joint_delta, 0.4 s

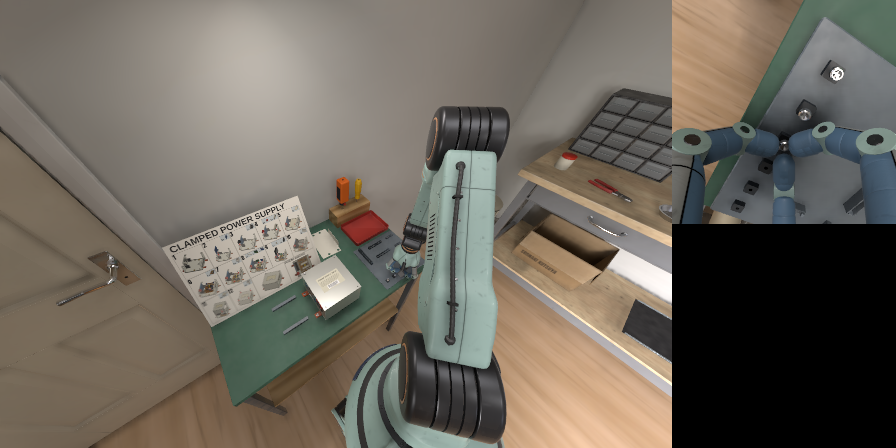R joints 46 44 121 13 13 -59, 271 -301 13, 0 0 -100, 100 0 0, 10, tips 0 -13 132, 11 6 132, -11 6 132. Torso joints 317. Base. Camera 34 165 769, 56 -39 -73, -57 -82 0

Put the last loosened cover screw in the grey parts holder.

R500500500500500500505t500498501i501501501m498502501 B500500500
